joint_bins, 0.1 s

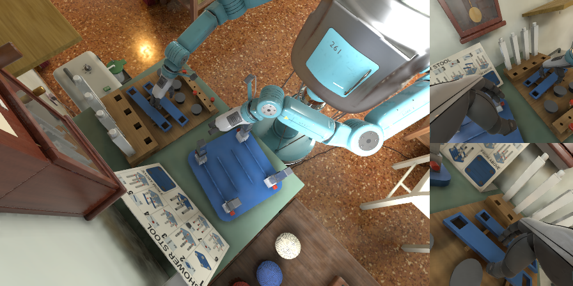R joints 48 42 -45 60 53 -44 6, 609 -396 808, 0 0 -100, 100 5 0, 53, tips 15 13 124, 21 81 125, 4 81 125. L joints 70 -3 -66 70 39 -70 64, 551 -132 969, -14 -33 -93, -98 15 10, 53, tips 15 -13 124, 21 -81 126, 4 -81 125. Torso joints 330. Base. Camera 832 66 1732, -26 -19 -95, -74 67 7

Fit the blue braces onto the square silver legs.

127 128 128 128 127 129 129 141 128 128 128 128 128 128 128 128 128 128 128 128 128 128 128 128 141 128 128 128 128 128 128 128 128 128 128 128 128 128
